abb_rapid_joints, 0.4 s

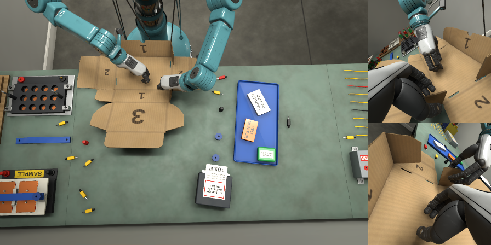R joints 42 21 -62 90 45 -58 -5, 444 -14 19, -2 -4 -100, 49 87 -5, 30, tips 15 24 124, 21 69 126, 4 70 125. L joints 58 16 -48 49 84 -84 -68, 510 121 66, -21 1 -98, 0 100 1, 26, tips 15 -27 124, 21 -67 125, 4 -67 125. Torso joints 355. Base. Camera 899 159 1007, -24 1 -97, 2 100 0
T_ROB_R: MoveAbsJ [42.4,21.0,-62.4,90.3,44.8,-57.6,-5.1], vmax, fine, tool0;
T_ROB_R: g_MoveTo 29.8;
T_ROB_R: Set_thumb [14.9,24.5,124.1];
T_ROB_R: Set_index [20.8,69.0,125.7];
T_ROB_R: Set_middle [3.8,69.6,125.1];
T_ROB_L: MoveAbsJ [58.3,16.3,-48.1,49.2,83.6,-83.6,-68.3], vmax, fine, tool0;
T_ROB_L: g_MoveTo 25.9;
T_ROB_L: Set_thumb [15.3,-26.6,124.1];
T_ROB_L: Set_index [20.9,-67.5,125.4];
T_ROB_L: Set_middle [4.0,-67.5,125.1];
Set_torso [354.8];
Set_base [0.0,0.0,0.0];

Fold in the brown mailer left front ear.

T_ROB_R: MoveAbsJ [42.3,20.6,-62.9,89.2,44.3,-57.9,-5.1], vmax, fine, tool0;
T_ROB_R: g_MoveTo 33.5;
T_ROB_R: Set_thumb [14.9,24.6,124.1];
T_ROB_R: Set_index [21.3,76.8,127.0];
T_ROB_R: Set_middle [4.0,69.4,125.4];
T_ROB_L: MoveAbsJ [58.5,16.2,-48.1,48.8,83.6,-83.6,-68.5], vmax, fine, tool0;
T_ROB_L: g_MoveTo 15.4;
T_ROB_L: Set_thumb [15.3,-30.6,124.1];
T_ROB_L: Set_index [20.9,-60.5,125.5];
T_ROB_L: Set_middle [3.9,-60.3,125.2];
Set_base [0.1,0.2,0.0];
